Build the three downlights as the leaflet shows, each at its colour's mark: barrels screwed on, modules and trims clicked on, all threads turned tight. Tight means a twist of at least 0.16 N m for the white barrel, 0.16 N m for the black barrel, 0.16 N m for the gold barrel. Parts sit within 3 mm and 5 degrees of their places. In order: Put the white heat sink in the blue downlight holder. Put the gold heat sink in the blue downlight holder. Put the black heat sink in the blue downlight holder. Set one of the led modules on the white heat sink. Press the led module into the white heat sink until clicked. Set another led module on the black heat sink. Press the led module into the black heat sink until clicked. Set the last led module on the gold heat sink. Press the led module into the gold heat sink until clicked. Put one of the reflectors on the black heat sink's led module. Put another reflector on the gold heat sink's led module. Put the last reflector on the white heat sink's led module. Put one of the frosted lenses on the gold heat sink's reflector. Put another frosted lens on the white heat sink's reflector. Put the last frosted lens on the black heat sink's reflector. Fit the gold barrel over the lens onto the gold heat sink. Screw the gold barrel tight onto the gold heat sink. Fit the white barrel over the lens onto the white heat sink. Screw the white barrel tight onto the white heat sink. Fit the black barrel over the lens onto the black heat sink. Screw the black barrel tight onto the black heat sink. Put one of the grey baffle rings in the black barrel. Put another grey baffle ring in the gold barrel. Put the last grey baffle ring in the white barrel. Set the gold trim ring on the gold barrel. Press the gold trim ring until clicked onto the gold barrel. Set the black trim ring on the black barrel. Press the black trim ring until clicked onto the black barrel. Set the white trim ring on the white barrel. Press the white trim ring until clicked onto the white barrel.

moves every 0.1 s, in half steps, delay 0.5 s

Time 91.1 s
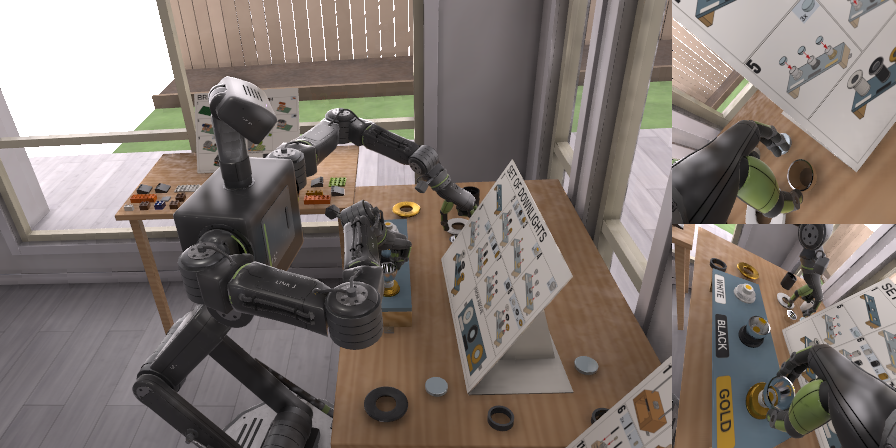C532 R514703522499600500569500573040t515519624i524574625m506573625r490543556l478541551e494656428 L568719583500600500407500537054t514487624i524418625m506418625r490460566l478461560e489659643

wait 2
R496500498
R497502497
R497506497
R499508498
R499510498t500514497
R497510500
R496508498
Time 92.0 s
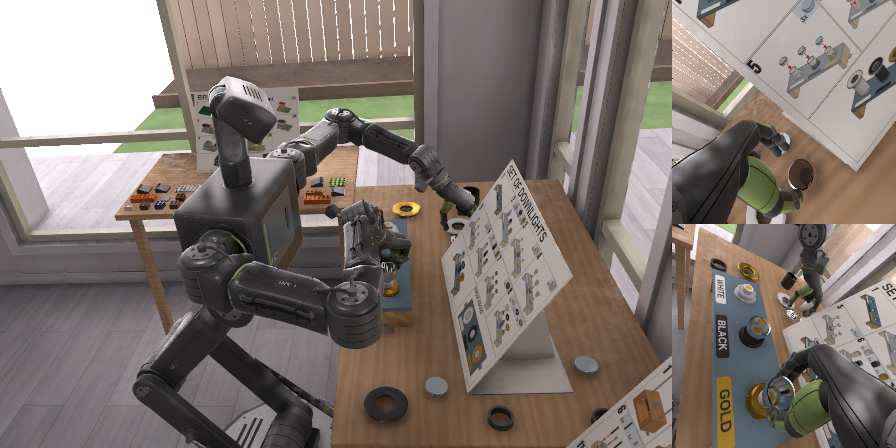C532 R514703522499600500569500573040t515519624i524574625m506573625r490543556l478541551e494657427 L568719584500600500407500537054t514487624i524418625m506418625r490460566l478461560e489659643

R496508498
R499508498
R499508498
R499506498t500507499i500496499m500497499
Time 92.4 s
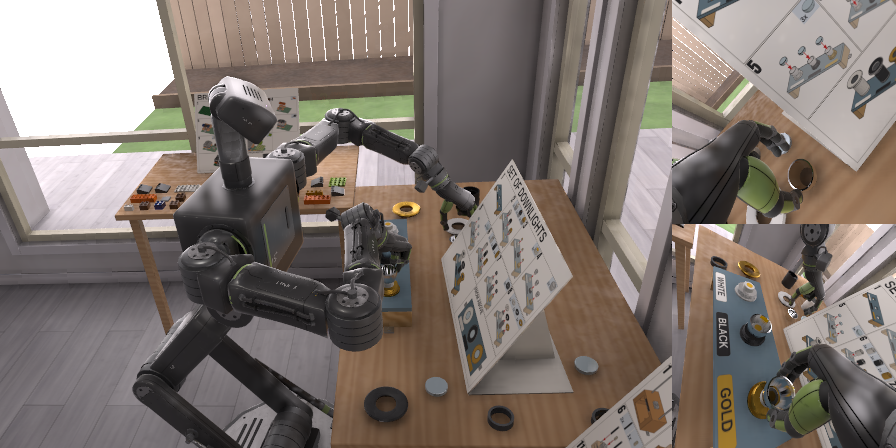C532 R514705522499600500569500573039t515519624i524574625m506573626r490543556l478541551e494658427 L568719584500600500407500537054t514487624i524418625m506418625r490460566l478461560e489659643

Rt501500500i500499500m500499500
R496500498t500498500i500502500m500502500
Rt500496500i500505500m500504500
Rt500495500i500507500m500508500r500499502l500499502
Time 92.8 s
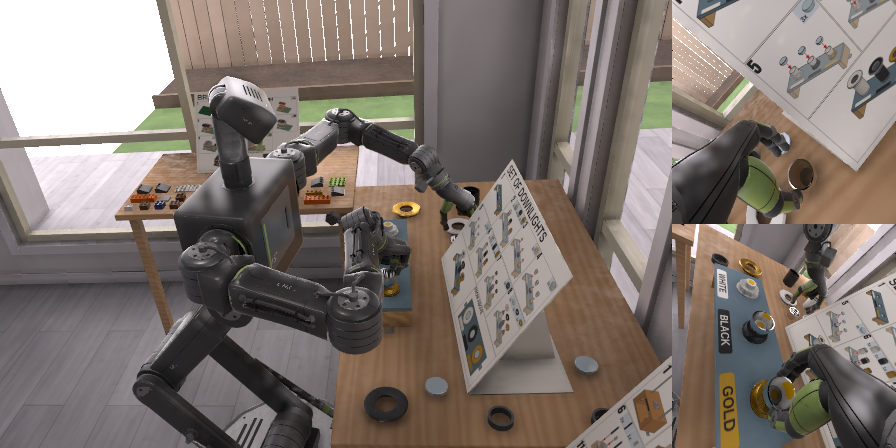C532 R514708522499600500569500573039t514519624i524574625m506573626r490543556l478541551e494660427 L568719584500600500407500537054t514487624i524418625m506418625r490460566l478461560e489659643

R499498498t500496500i500505500m500506500r500497503l501497503
Rt501498500i500502500m500503500r500498506l501498505
Rt501500500r500499504l500499503
Rl500500502
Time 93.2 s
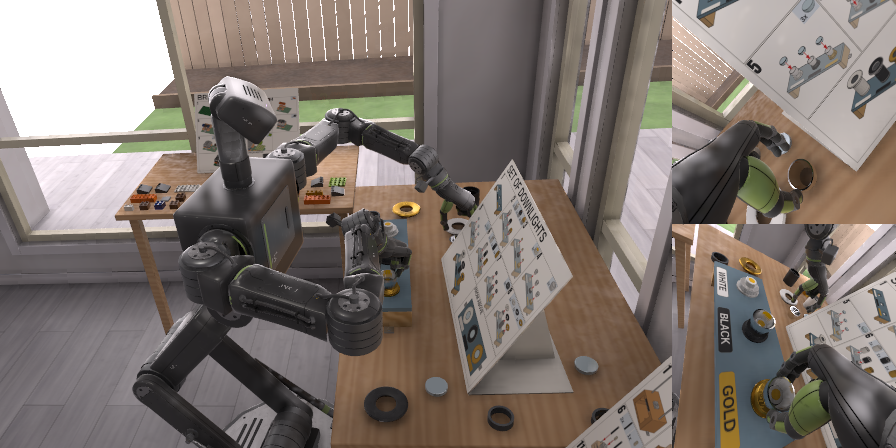C532 R514708522499600500569500573043t514517624i524575626m506575626r490543556l478541551e494660427 L568719584500600500407500537054t514487624i524418625m506418625r490460566l478461560e489659643

Rr500500502l500500502
Rl501499502
Rr500500502l501500502
Rr500500502l501500502
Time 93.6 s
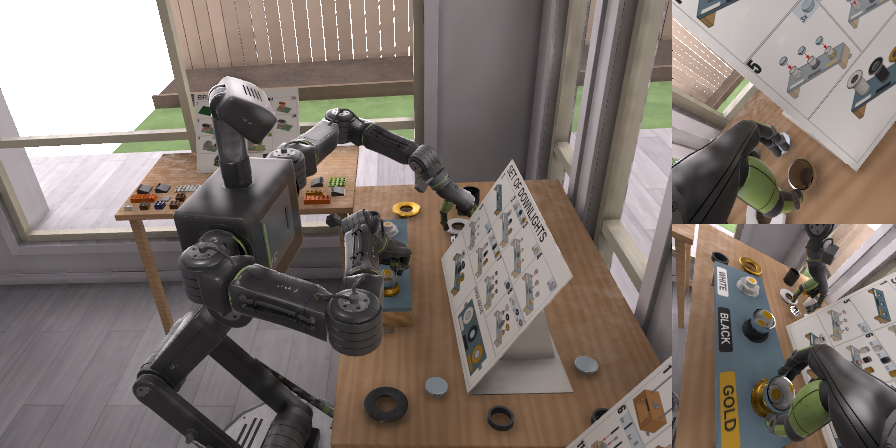C532 R514708522499600500569500573053t515513624i524581625m506581626r490540560l479539555e494660427 L568719584500600500407500537054t514487624i524418625m506418625r490460566l478461560e489659643

Rr500500502
Rr500500502
R497498500
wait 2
R496498498
hold
L497500500
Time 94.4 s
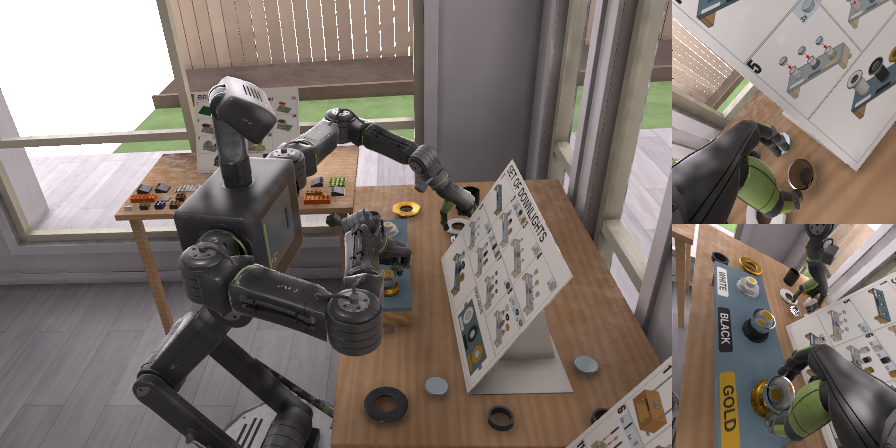C532 R514708522499600500569500573053t515513624i524581625m506581626r490540565l479539559e494660427 L568719584500600500407500537054t514487624i524418625m506418625r490460566l478461560e489659643

L494508500
L494520500
L496530498
L496534498t501496500i500505500m500505500
L499530498
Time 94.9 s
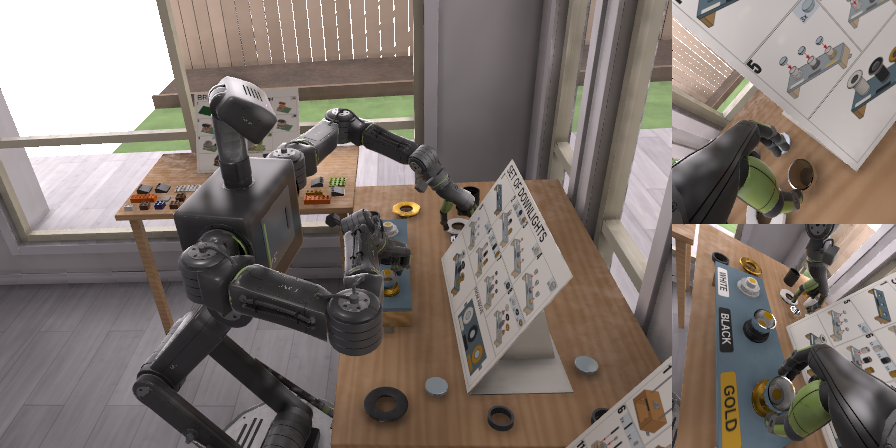C532 R513708522499600500569500573053t515513624i524581625m506581626r490540565l479539559e494660427 L568719584500600500407500537054t514487624i524418625m506418625r490460566l478461560e489659643

L499520498t500496500i500505500m500505500
Lt500496500i500505500m500505500
L497500497t500496500i500505500m500505500
Lt500501500i500502500m500505500
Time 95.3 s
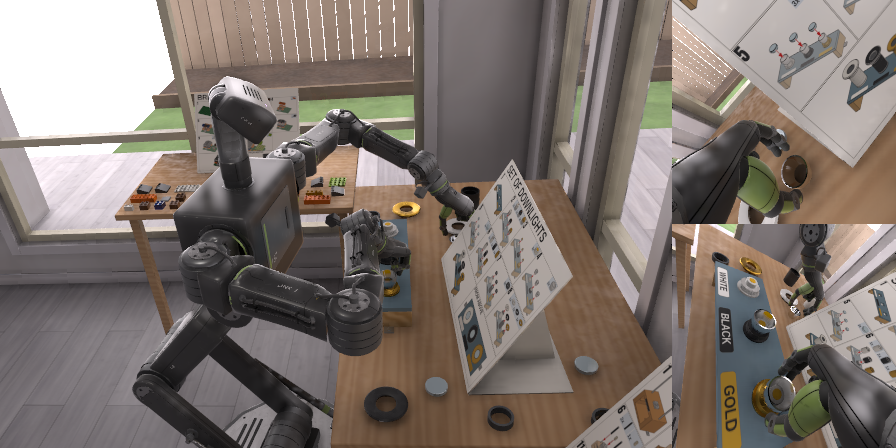C532 R513708522499600500569500573053t515513624i524581625m506581626r490540565l479539559e494660427 L567726584500600500407500537053t515487624i524419625m506419625r490460566l478461560e489660643

Lt500499500m500501500
L497498500t501493499i500503499m500502499r500500499l501500499
Lt501487498i499505499m500503498r500500497l501500497
R499496498t500499500i500501500m500501500 L497494500t501486498i499506499m500505498
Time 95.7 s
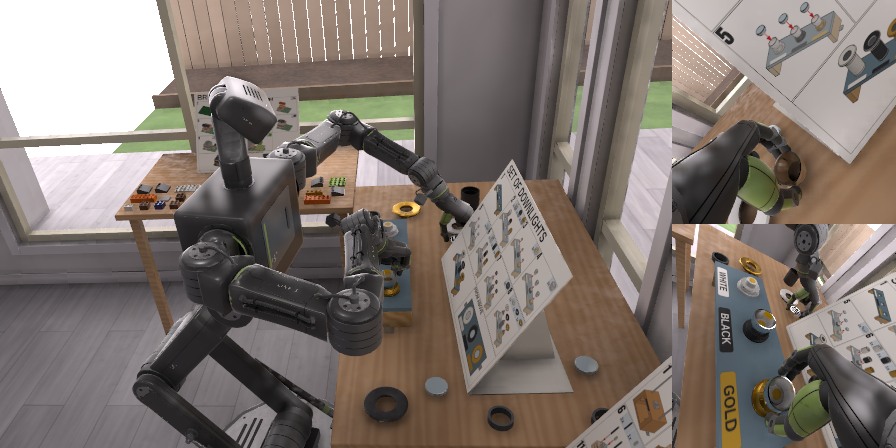C532 R514708522499600500569500573053t515513624i524581625m506581626r490540565l479539559e494660427 L567729584500600500407500537043t515483624i524425626m506426626r490460566l478461560e490660643

R499482498 L499484498t501487498i499507499m500506499r500500497l501500497
R499468496 L496468498r500500497l501499497
R504468478499502498500 L486448499500504500500
R510476454499504498500 L472434501500512500500r500500497l500500498
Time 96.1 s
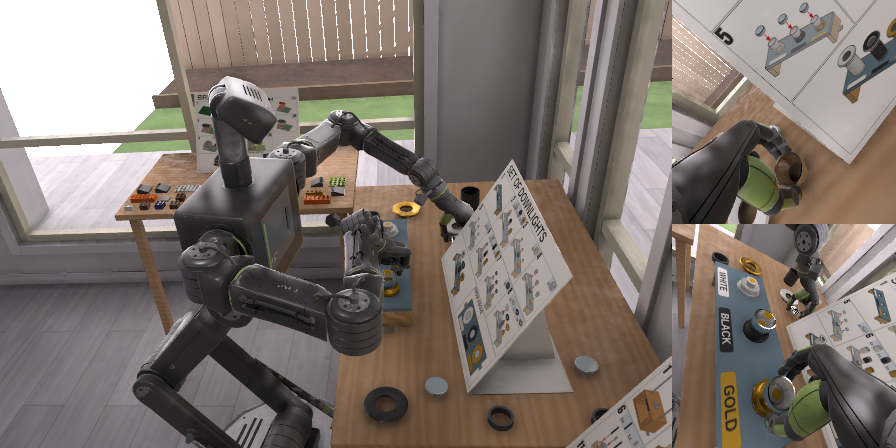C532 R514708522499600500569500573053t515513624i524581625m506581626r490540565l479539559e494660427 L567729584500600500407500537041t515482624i524426625m506427625r490460565l479461558e490660643

R517492425500508500500e459492440 L446430502500524500500t500492499i500505499m500503499r500499497l500500498e481494509
R526506401501514502500e446502425 L422432501500536500500t500491499i500506499m500504499l500500498
R530518387500520500500e435512424 L398440504500546500500t500489498r500499497l500499498e416498528
R530526384500522500500e429516430 L385448507500552500500t500488498i499507499m500505498e406508523
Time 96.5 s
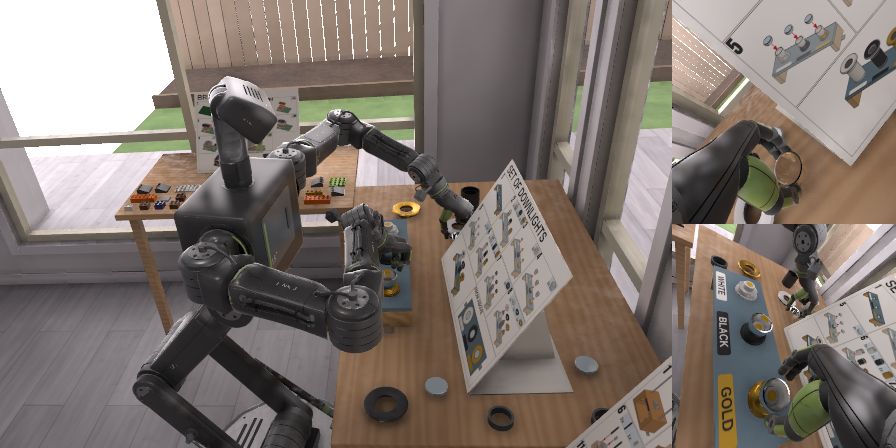C532 R514704521500600500569500572054t515512624i524581625m506582626r490540565l479539559e493657426 L566723584500600500407500538040t515481624i524426625m506428625r490460561l479460555e488659644

R530532384500524500500 L379458507500552503500t501487498r500499498l500499499e407516517
R533532385500524500500 L380464505500548503500l500499499e411514511
R531538383498524501500 L393474505500540503500r500499499e422514504
R531540386499522498500 L413486504498528501500r499499499
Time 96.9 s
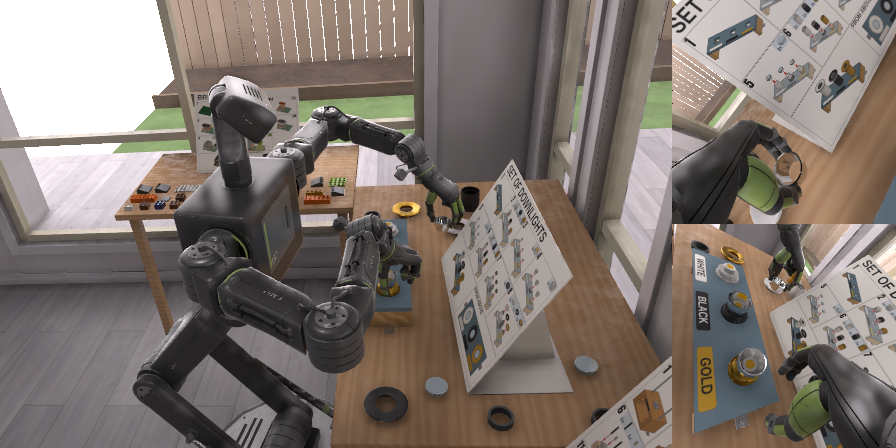C532 R520705501500600500576500565054t515512624i524581625m506582626r490540565l479539559e482657411 L551709584501600500419500559040t515482624i524426625m506428625r490459558l479460552e474658648

R529540396499518498500 L443502502
R525536407500514500500 L472512501500504503500
R519532433500508500500 L490512501t501489498i499506499m500504499r500499500l500499500
R512528458 Lt501491499i499505499m500503499
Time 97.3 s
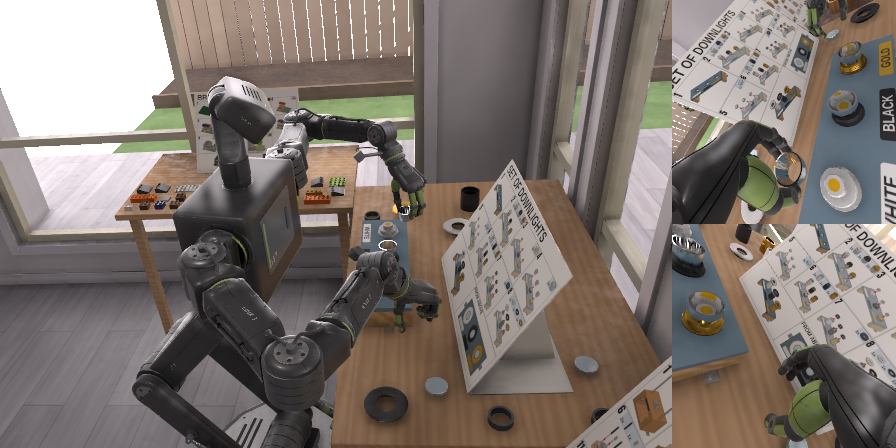C532 R527712477499600500586501551054t515512624i524581625m506582626r490540565l479539559e467661399 L527701586501600500443500582040t515481624i524426625m506428625r490458556l478459551e455661651

R503516482
R500504494 L499498498
hold
Lt501489498i500506499m500504499
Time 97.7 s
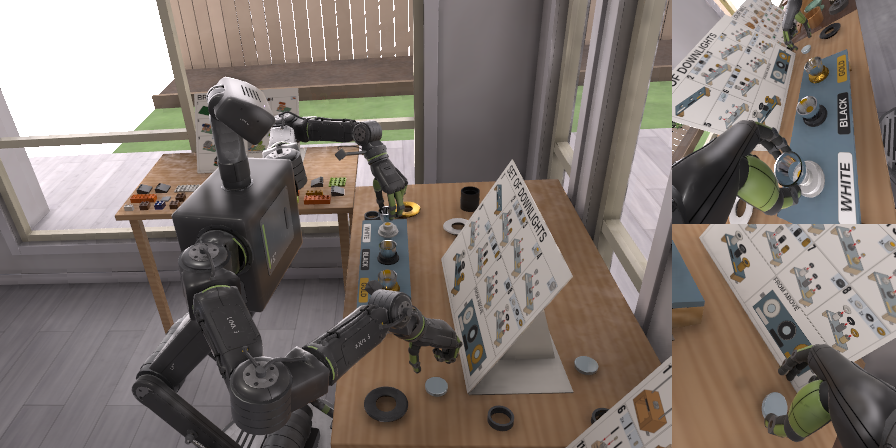C532 R533720457499600500591500541054t515512624i524581625m506582626r490540565l479539559e457665394 L519703586500600500449500586040t515481624i524426625m506428625r490458556l478458551e447662651

Lt501487498i500507499m500505499
hold
L500500500t501489498i499506499
R500498500 Lt500491499i499505500m500503500
hold
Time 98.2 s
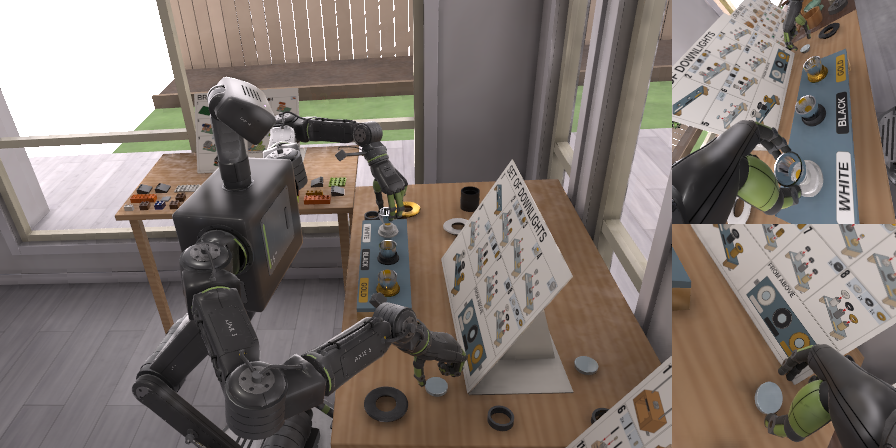C532 R533722455500600500591500541054t515512624i524581625m506582626r490540565l479539559e456665394 L519703586500600500448500586040t515482624i524426625m506428625r490457556l478458551e447662651

Lm500504499
Lt501492499i499506499
hold
L500500500
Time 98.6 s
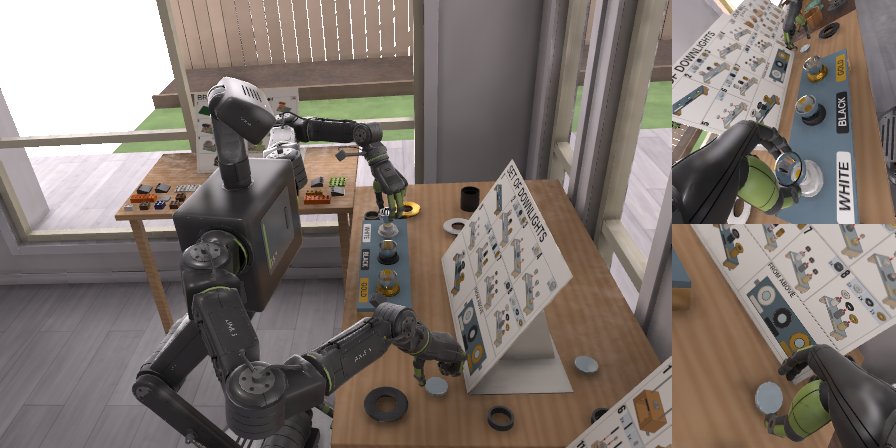C532 R533722455500600500591500541054t515512624i524581625m506582626r490540565l479539559e456665394 L519703586500600500449500586040t515481624i524426625m506427625r490457556l478458551e447662651

L501502502
L503506503
L501508502
L500508500
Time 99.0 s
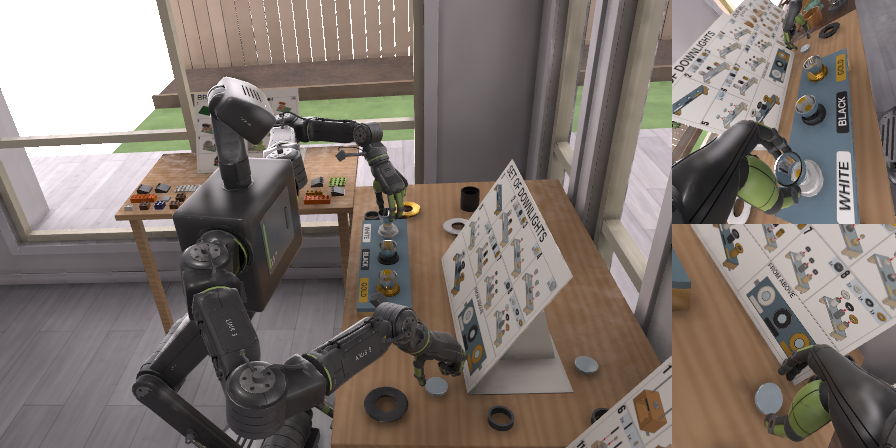C532 R533722455500600500591500541054t515512624i524581625m506582626r490540565l479539559e456665394 L519703586500600500448500586040t515482624i524426626m506428625r490457556l478458551e447662651

L499506498
L499506498
L499508498
L499508498
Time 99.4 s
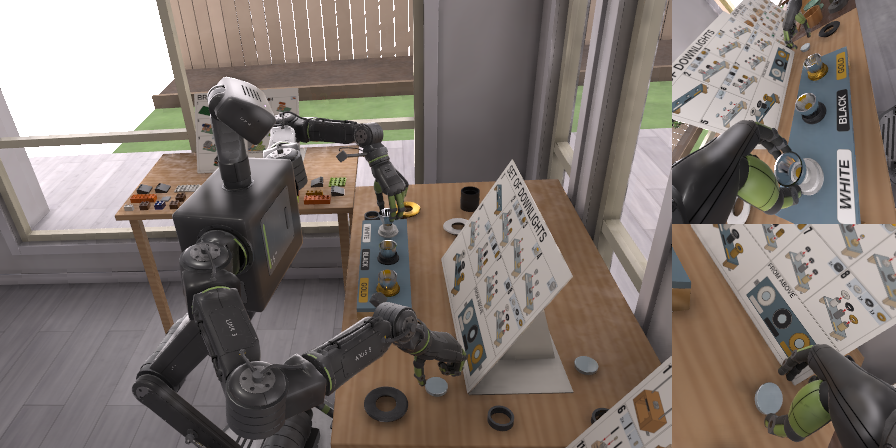C532 R533722455500600500591500541054t515512624i524581625m506582626r490540565l479539559e456665394 L519705587500600500448500586040t515482624i524426626m506428625r490457556l478458551e447661651

L499508498
L500508500
L500508500
L499506498t500495500i500503500m500502500
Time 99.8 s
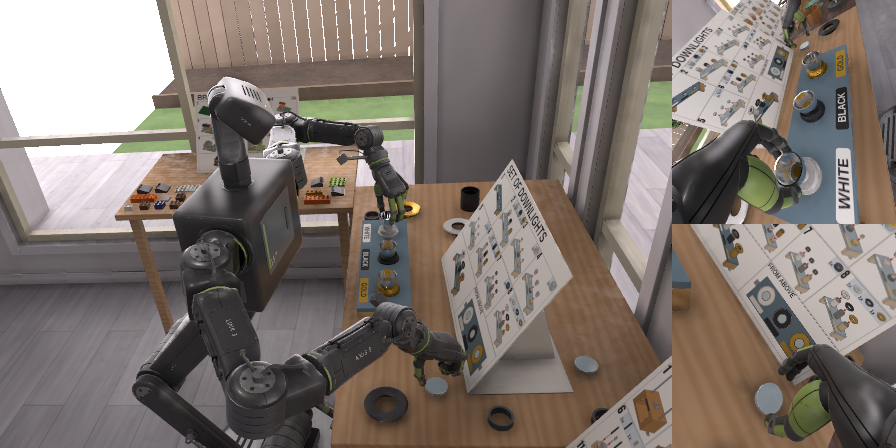C532 R533722455500600500591500541054t515512624i524581625m506582626r490540565l479539559e456665394 L519706587500600500448500586040t515482624i524426626m506428625r490457556l478458551e447661651

Lt499500500i500500501m500501500
L499500498t500502500i500498500m500498500
Lt500504500i500496500m500496500
Lt500505500i500493499m500492500r500501502l500501501
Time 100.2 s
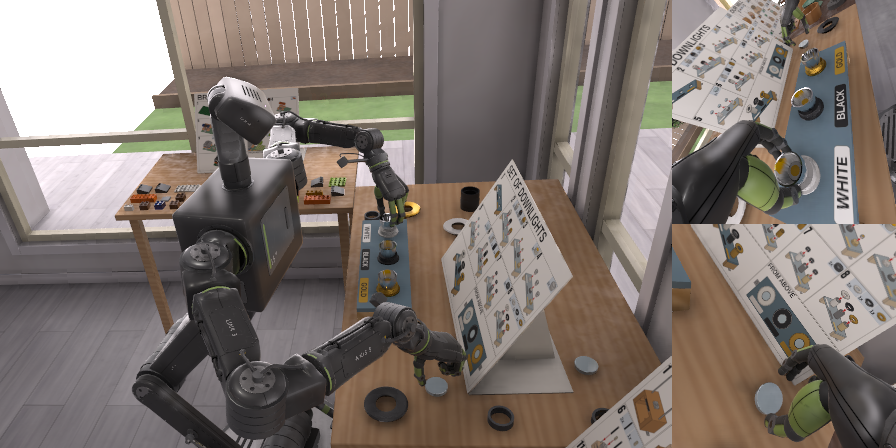C532 R533722455500600500591500541054t515512624i524581625m506582626r490540565l479539559e456665394 L519709587500600500448500586040t515482624i524426626m506428625r490457556l478458551e447661651

Lt500504500i500495500r500500504l501502505
Lt500501500m500496500r500501504l500501503
Lr500502506l501502505
Lr500502505l500500503
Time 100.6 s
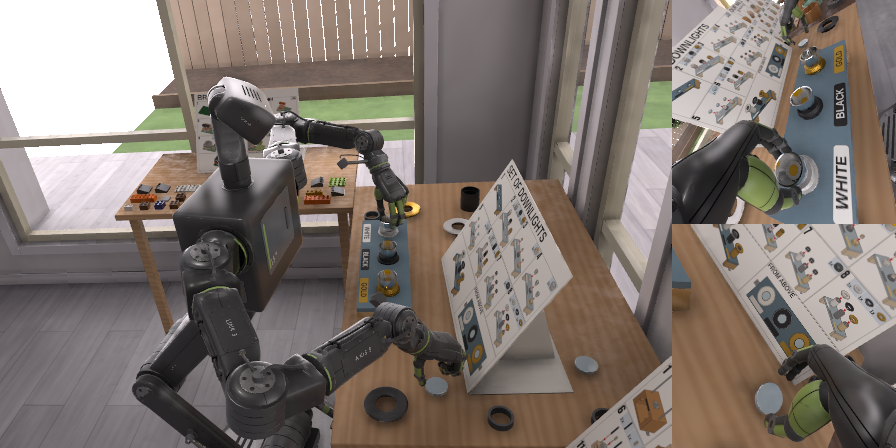C532 R533722455500600500591500541054t515512624i524581625m506582626r490540565l479539559e456665394 L519709587500600500448500586045t515484625i524424626m506426626r490457556l478458551e447661651

Lr500501504
Lr500500502l500500502
Lr500500502
hold
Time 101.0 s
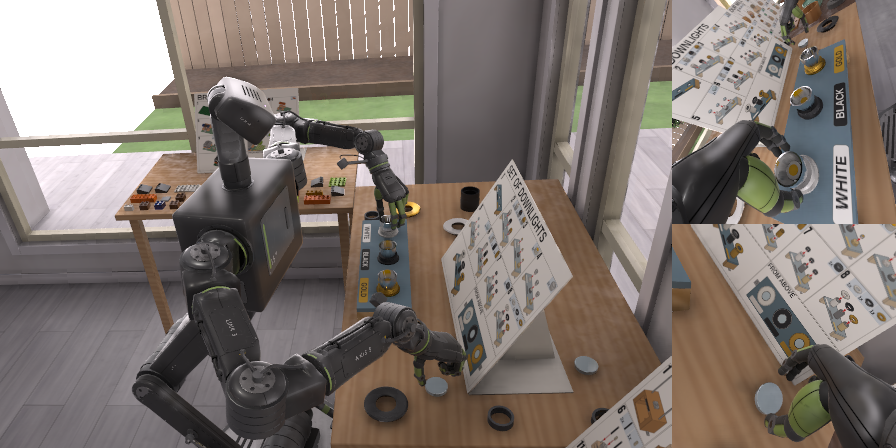C532 R533722455500600500591500541054t515512624i524581625m506582626r490540565l479539559e456665394 L519709587500600500448500586053t515487625i524419626m506419626r490459561l478460555e447661651

R499510498 Ll501500501
R497526500
R497536500t500505500i500495500m500494500 Ll501501501
R497534500
R499524498t500505500i500495500m500494500
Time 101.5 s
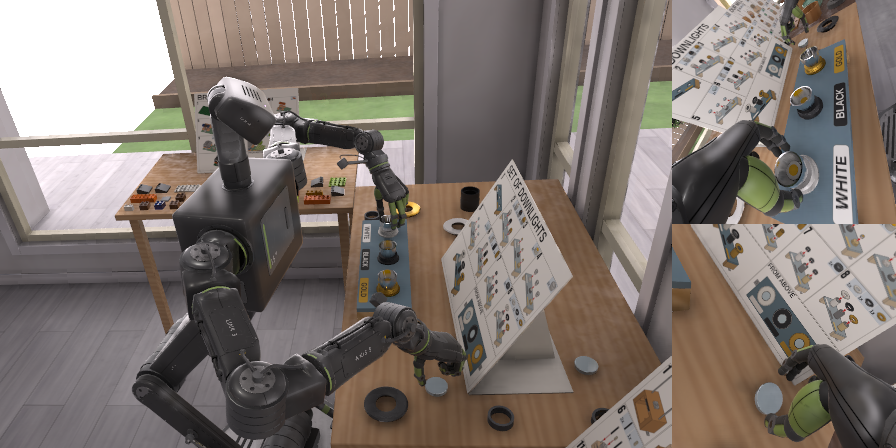C532 R533722455500600500591500541054t515512624i524581625m506582626r490540565l479539559e456665394 L519709587500600500448500586053t515487625i524419626m506419626r490460566l478460558e447661651

R499510498t500504500i500495500m500494500
Rt500499500i500495500m500494500
Ri500495500m500499500
Rt500503500i500499500m500498499
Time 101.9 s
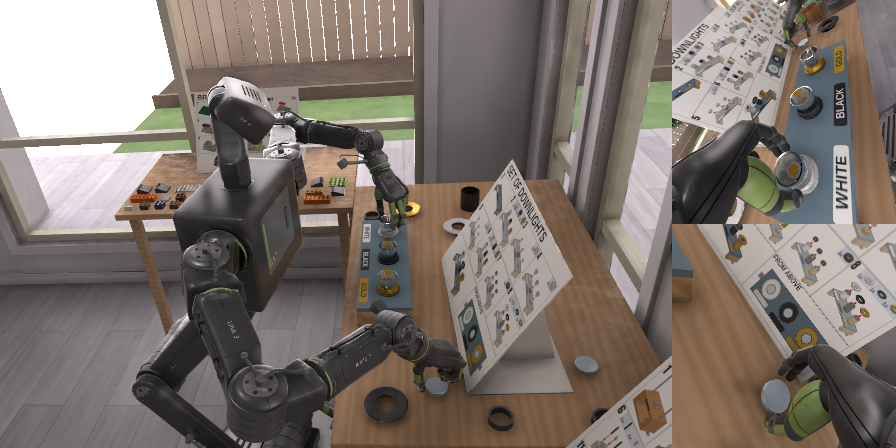C532 R533729455499600500591501541047t515515624i524578626m506577626r490540565l479539559e456668394 L519709587500600500448500586053t515487625i524419626m506419626r490460566l479461560e447661651

Rt501510499i500499500m500497499r500500499l500501499
Rt501515498i499497499m500495498r500500497l500500497
R499492498t501515498i499495499m500494499 L499490498t500501500
R499478498i499493499m500492498r500500497l501500497e502484499 L499476498
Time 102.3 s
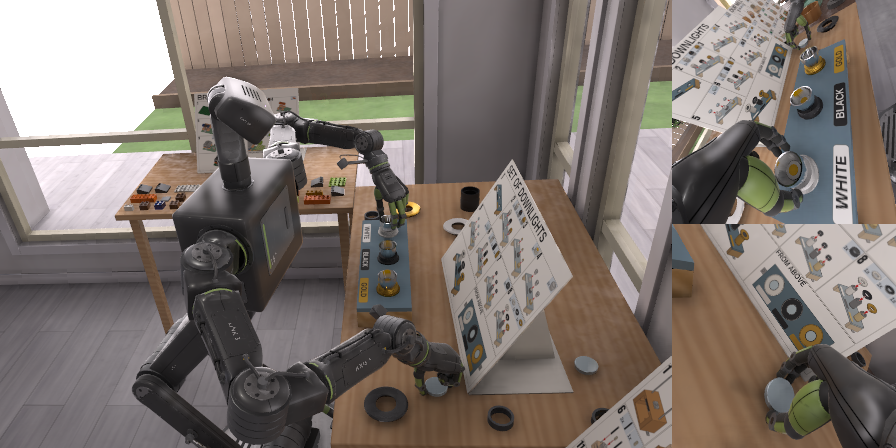C532 R533730455500600500591500541044t515515624i524573626m506574626r490540565l479539559e456669394 L519709587500600500448500586053t515487625i524419626m506419626r490460566l479461560e447661651

R498458507r500500497l501501497 L508468501
R494442524 L520474504500498500500
R488432550r500500497l500500498 L543488510500494500500
R479432576t500514498l500500498 L571504518500488500500
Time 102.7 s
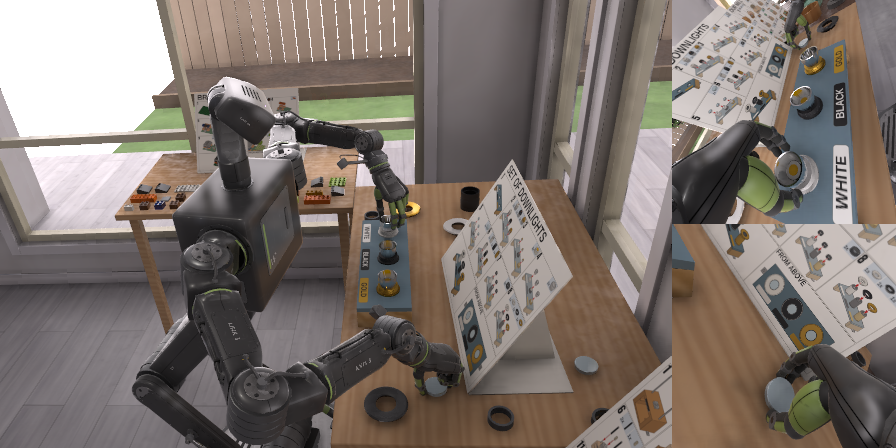C532 R533730455499600500591500541041t515518624i524574625m506574625r490540563l479539557e456669394 L519709587500600500448500586053t515487625i524419626m506419626r490460566l479461560e447661651

R473438600r500501497 L595516524500478500500
R470446613e572474541 L607526526500470500500
R467454621l500501499 L607528526502468499500
R464460624r499501499 L597526524502468499500
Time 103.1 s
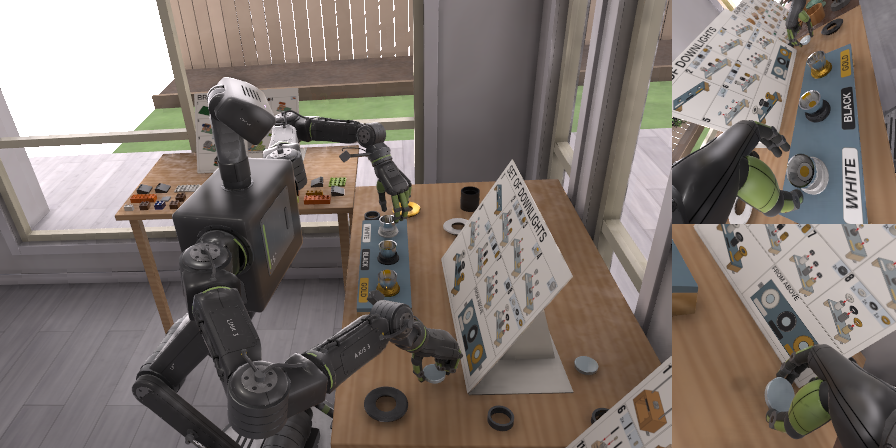C532 R531719461500600500591500541041t515518624i524573626m506574626r490540560l479540554e458664394 L524704588500600500447500585054t515488625i524419626m506419626r490460566l479461560e451661651

R463464625 L586524513500468497500
R463468625500500500500 L581524496500470497500
R466472617r500501499l500501499e579472606 L587526478502468499500
R468480604 L598530463502466499500
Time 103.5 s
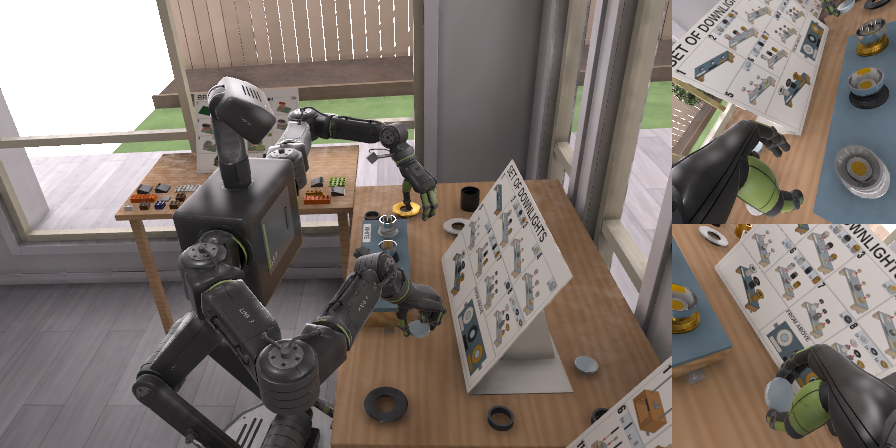C532 R525707484500600500591500541041t515518624i524573626m506574626r490541557l479540552e473659403 L546709594499600500432500573054t515488625i524419626m506419626r490460566l479461560e466658650

R474492578 L600530451500468497500
R482508547 L591528443500472497500
R490512519 L571520447502480496500e576496453
R494506505 L547512459503490497500
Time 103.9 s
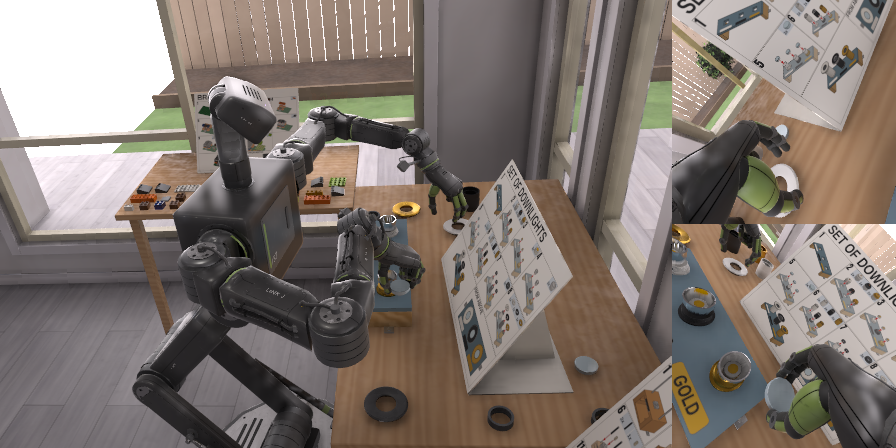C532 R518701511499600500591501541041t515518624i524573626m506574626r490542557l478541552e492655424 L565715594499600500417499555054t515488625i524419626m506419626r490460566l479461560e481658646

L527502476500496497500
L508502491
hold
hold
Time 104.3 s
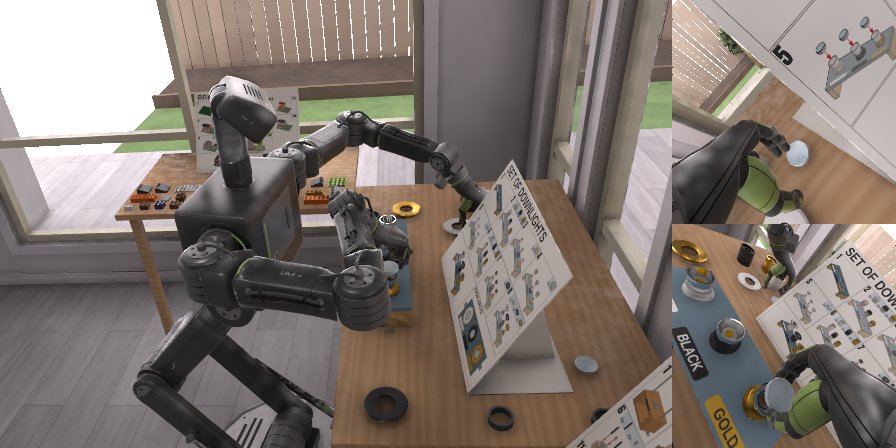C532 R514702523499600500591501541041t515518624i524573626m506574626r490543556l478541551e498654436 L585722584499600500408499538054t515488625i524419626m506419626r490460566l479461560e501659636

hold
hold
L497496497
R497498497
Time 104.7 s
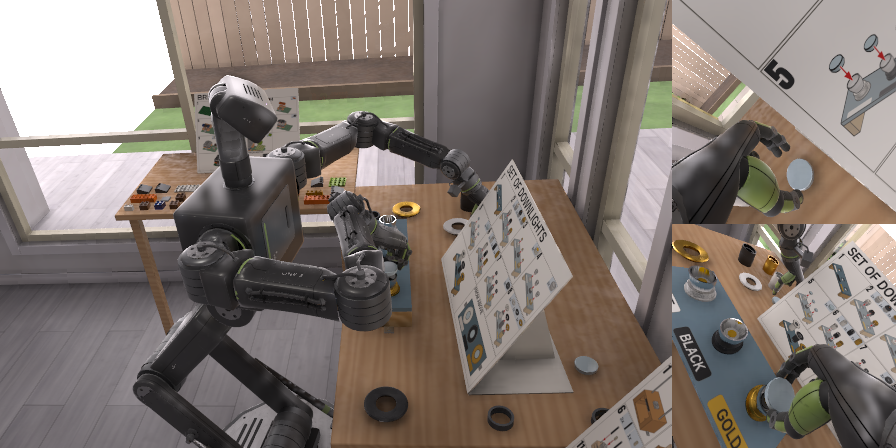C532 R514702523499600500591501541041t515518624i524573626m506574626r490543556l478541551e498654436 L588723581500600500407500537054t515488625i524419626m506419626r490460566l479461560e504659633

L497496497
R497498497
hold
hold
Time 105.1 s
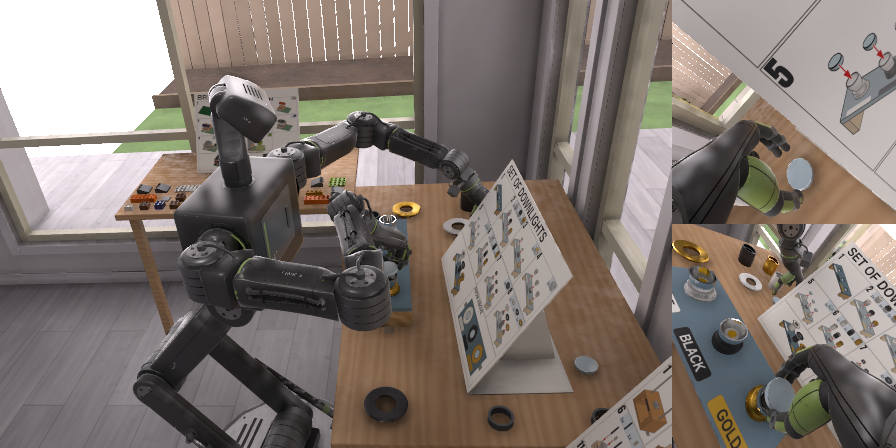C532 R514702523499600500591501541041t515518624i524573626m506574626r490543556l478541551e498654436 L588723581500600500407500537054t515488625i524419626m506419626r490460566l479461560e504659633

hold
R496500498
R494504500
R496506498
R496506498
R499506498
R499508498
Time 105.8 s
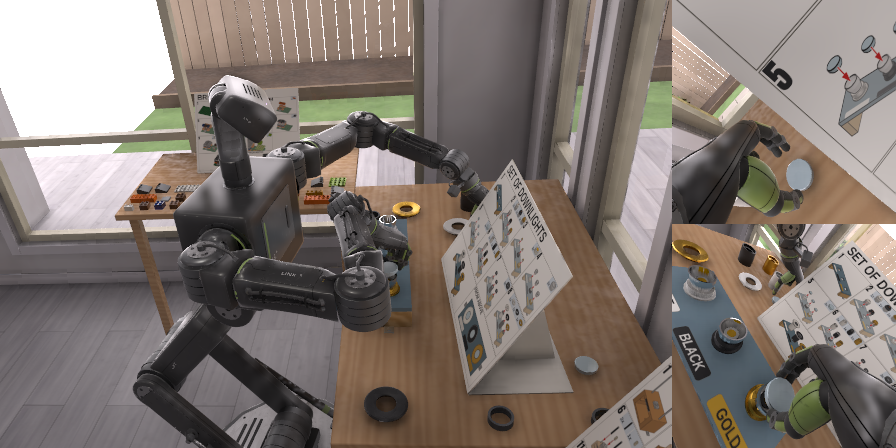C532 R514702523499600500591501541041t515518624i524573626m506574626r490543556l478541551e498655435 L588723580500600500407500537054t515488625i524419626m506419626r490460566l479461560e505659633

R499508498
R496506498t501511499i499495499m500495499
R496504498t500504500i500498500m500498500
Rt500499500i500501500m500501500
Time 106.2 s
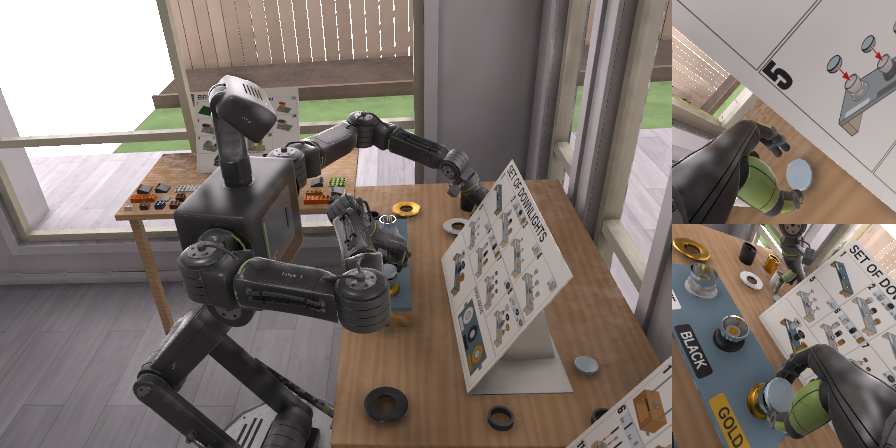C532 R514704523499600500591501541041t515518624i524573626m506574626r490543556l478541551e498656435 L588723581500600500407500537054t515488625i524419626m506419626r490460566l479461560e505659633

Rt500497500i500503500m500503500
Rt500495500i500505500m500505500
R499498498t500495500i500507500m500506500r500500503l500500503
Rt500498500i500505500r500499504l500499503
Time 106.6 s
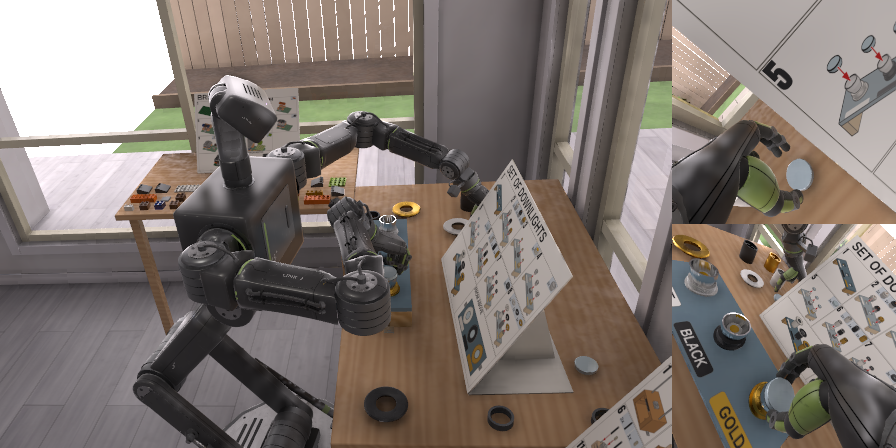C532 R513705523499600500591501541041t515517625i524573626m506574626r490543556l478541551e498657435 L588723581500600500407500537054t515488625i524419626m506419626r490460566l479461560e505659633

Rt500501500m500502500r500498507l501498506
Rr500499504l500499504
Rr500501503l500500503
Rr500500502l500500502
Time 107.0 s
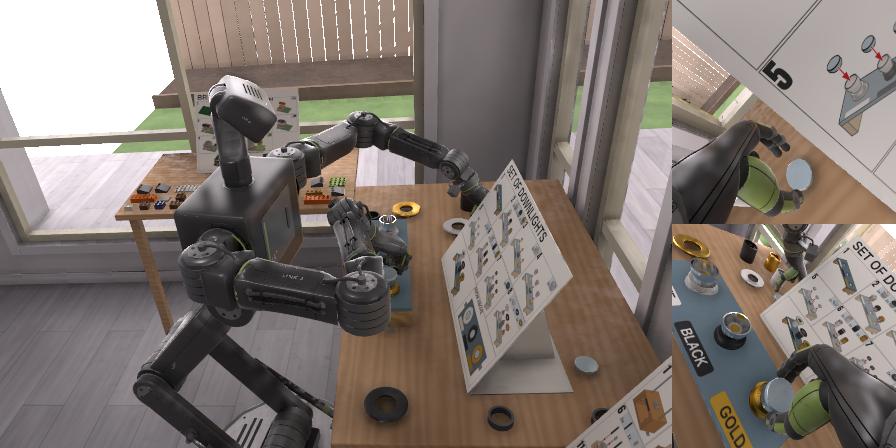C532 R514706523499600500591501541051t515512625i524578626m506579626r490543557l478541551e498657435 L588723581500600500407500537054t515488625i524419626m506419626r490460566l479461560e505659633

Rr500500502
hold
Rr500499501l501500501
Rr500499501
